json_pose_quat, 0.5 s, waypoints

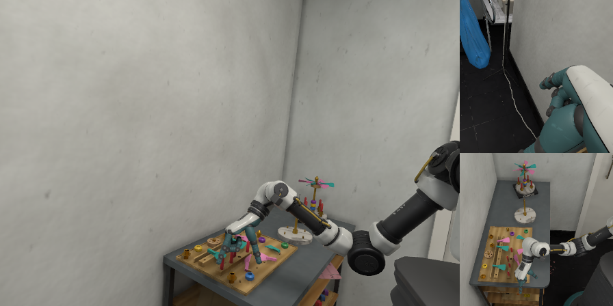R 502 -190 151, -14 35 -93, 92 39 1, 72, tips 15 -12 123, 15 106 124, 6 44 75, -10 40 66, -21 39 60. Base. Camera 414 535 545, 19 -97 -12, -97 -20 9
{"arm": {"position": [0.502, -0.190, 0.151], "rotation": [0.159, -0.539, -0.820, -0.111], "gripper": 0.072, "thumb": [0.015, -0.012, 0.123], "index": [0.015, 0.106, 0.124], "middle": [0.006, 0.044, 0.075], "ring": [-0.010, 0.040, 0.066], "little": [-0.021, 0.039, 0.060]}, "base": [0.000, 0.000, 0.000]}

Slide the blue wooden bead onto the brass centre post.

{"arm": {"position": [0.504, -0.192, 0.150], "rotation": [0.160, -0.539, -0.819, -0.113], "thumb": [0.015, -0.013, 0.124], "middle": [0.006, 0.043, 0.075]}, "base": [0.000, -0.002, -0.003]}
